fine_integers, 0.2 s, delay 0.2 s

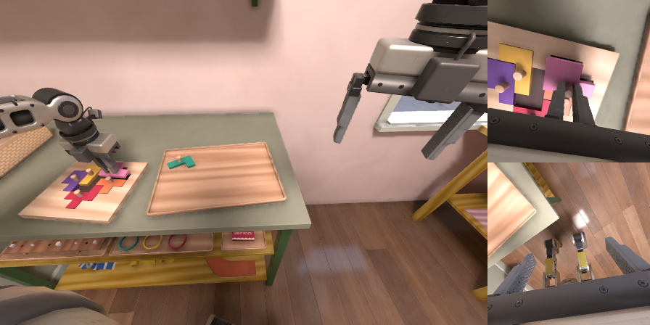R 391 -99 1093, 0 0 -100, 0 -100 0, 110. L 363 520 872, 9 5 -99, 23 -97 -3, 13. Base. Camera 119 26 1251, 70 23 -68, 31 -95 0
39085,-9918,109347,-31414,18,4,11000,36255,52048,87174,-30743,-3628,-1546,1276,0,0,0

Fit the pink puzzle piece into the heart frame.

39088,-9916,109343,-31416,16,3,11000,36301,51984,86667,-30738,-3626,-1540,974,2,1,1
